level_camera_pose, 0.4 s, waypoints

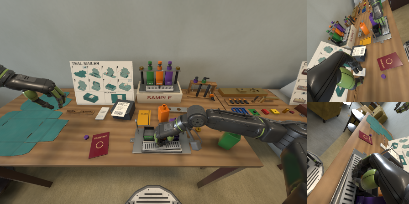R 43 483 226, -6 100 -3, -100 -5 5, 3, tips 15 36 124, 25 57 125, 7 51 125, -10 43 56, -22 42 51. L -398 293 295, 0 100 0, -88 1 -47, 14, tips 15 -32 124, 23 -61 126, 7 -61 125, -10 -40 66, -21 -39 59. Base. Head 0 43. Camera 530, 0 68 73, 100 0 0
R511621307494600497400495505003t500500500i500500500m500500500r500500500l500500500 L401573324500600500412501453014t500500500i500500500m500500500r500500500l500500500 B500500500 E500500

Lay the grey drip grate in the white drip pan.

R511623306495600497400495505000t503514495i497490497 Li500499500m500499499
